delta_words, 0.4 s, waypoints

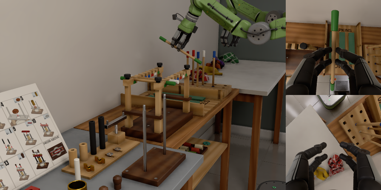R 537 264 2133, -3 100 -2, -90 -4 -44, 33, tips 18 -25 147, 18 25 147, -18 24 146, -18 -25 147. L 166 216 1695, -40 88 26, 49 -4 87, 6, tips 18 12 146, 18 -11 146, -18 -11 146, -18 12 147. Base. Camera 1301, 0 26 96, 100 2 0

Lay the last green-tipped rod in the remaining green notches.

R right 0 close 1t500499500i500500500m500499501r500501500 L left 61 down 30 near 123 tipnear 13 tipright 20 close 6t500488495i500518492m500517492r500481491 B500500500
